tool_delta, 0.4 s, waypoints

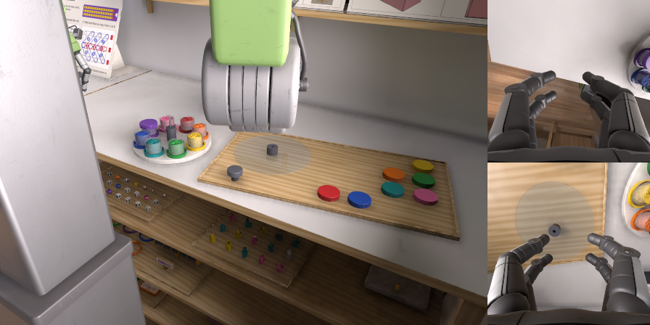R 51 375 846, -1 100 0, -88 -1 47, 58, tips 18 -37 147, 18 37 146, -18 37 146, -18 -36 146. L -462 342 950, 0 100 0, 96 0 -29, 40, tips 18 28 147, 18 -28 147, -18 -28 146, -18 28 147. Base. Camera 1277, 0 52 86, 100 -1 0

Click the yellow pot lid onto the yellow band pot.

R461354508501500500501t500500500i500500500m500500500r500499500 L500500500500500500501t500500500i500500500m500500500r500501500 B500500500
